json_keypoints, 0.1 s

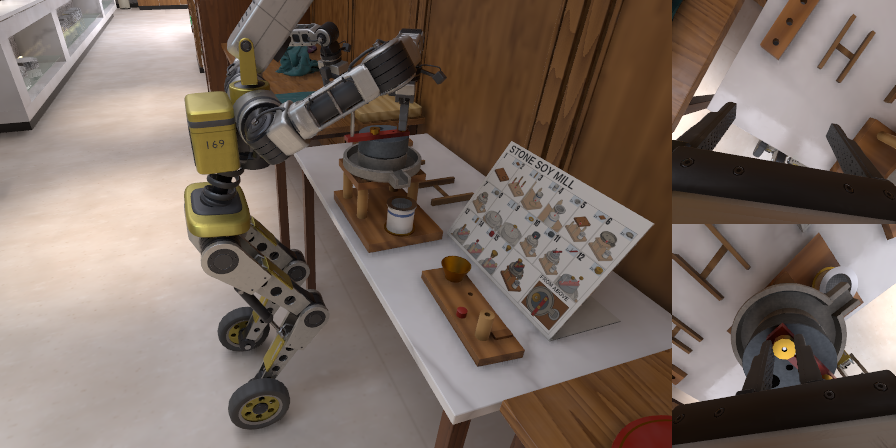R 431 -107 284, 0 -1 -100, -50 -87 1, 25. L 385 301 252, 24 9 -97, 34 -94 0, 110. Base. Camera -108 -1144 697, 27 80 -54, 95 -31 1
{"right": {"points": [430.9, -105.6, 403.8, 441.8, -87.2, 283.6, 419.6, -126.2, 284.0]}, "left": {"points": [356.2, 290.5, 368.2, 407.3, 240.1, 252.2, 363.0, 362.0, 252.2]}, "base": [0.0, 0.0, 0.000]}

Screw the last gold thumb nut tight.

{"right": {"points": [432.0, -103.9, 403.9, 438.4, -95.9, 283.9, 426.2, -112.2, 283.9]}, "left": {"points": [356.2, 291.1, 368.2, 407.2, 240.6, 252.2, 362.9, 362.5, 252.2]}, "base": [-0.1, 0.1, 0.000]}
